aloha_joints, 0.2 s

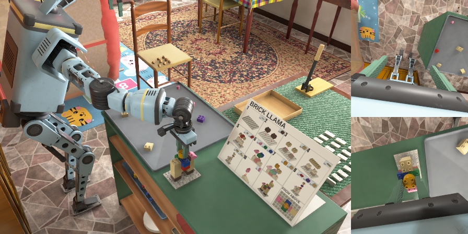R joints 67 87 -43 44 89 -88 134, 300 -817 136, 0 1 -100, -3 100 1, 30. L joints 133 10 -69 85 108 -115 82, 432 16 417, 0 0 -100, 0 -100 0, 110. Torso joints 433. Base. Camera -220 -1573 1036, 43 66 -62, 84 -54 0
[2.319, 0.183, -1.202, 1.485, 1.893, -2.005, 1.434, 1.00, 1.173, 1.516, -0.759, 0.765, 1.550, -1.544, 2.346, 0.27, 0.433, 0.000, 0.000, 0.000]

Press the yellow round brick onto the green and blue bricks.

[2.319, 0.182, -1.203, 1.484, 1.893, -2.005, 1.434, 1.00, 1.180, 1.508, -0.756, 0.753, 1.536, -1.544, 2.337, 0.00, 0.433, 0.000, 0.000, 0.000]
